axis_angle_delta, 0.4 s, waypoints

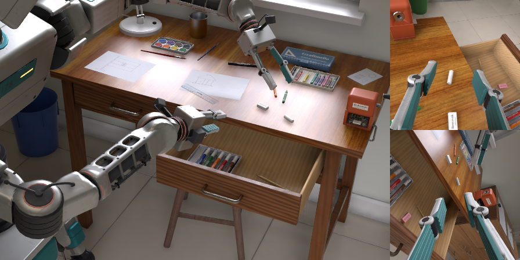R 631 283 895, 20 91 -36, 29 30 91, 32. L 703 621 868, 71 -40 -58, -49 -87 0, 61. Camera 1147 -1016 1823, -33 75 -57, 91 42 2

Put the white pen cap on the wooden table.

right position: 0.0 0.0 0.0; rotation: -0.47 0.77 -0.43 0.9
left position: -0.5 0.3 1.2; rotation: -0.15 0.27 -0.95 0.5
